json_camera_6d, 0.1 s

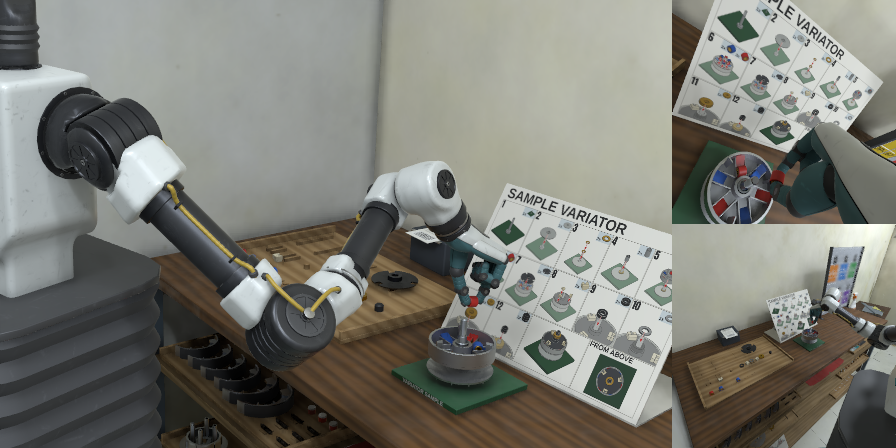R 218 116 1548, -4 95 32, 93 -9 37, 2, tips 15 35 124, 16 59 125, 7 45 63, -10 43 56, -22 42 51. Base. Camera 761, 4 -95 -32
{"arm": {"position": [0.218, 0.116, 1.548], "rotation": [-0.376, -0.314, 0.871, 0.926, -0.088, 0.368], "gripper": 0.002, "thumb": [0.015, 0.035, 0.124], "index": [0.016, 0.059, 0.125], "middle": [0.007, 0.045, 0.063], "ring": [-0.010, 0.043, 0.056], "little": [-0.022, 0.042, 0.051]}, "base": [0.000, 0.000, 0.000]}

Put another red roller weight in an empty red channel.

{"arm": {"position": [0.219, 0.125, 1.549], "rotation": [-0.372, -0.314, 0.873, 0.927, -0.086, 0.364], "gripper": 0.000, "thumb": [0.016, 0.046, 0.121], "index": [0.018, 0.049, 0.121], "middle": [0.006, 0.045, 0.063], "ring": [-0.010, 0.043, 0.055], "little": [-0.022, 0.042, 0.050]}, "base": [0.000, 0.000, -0.001]}
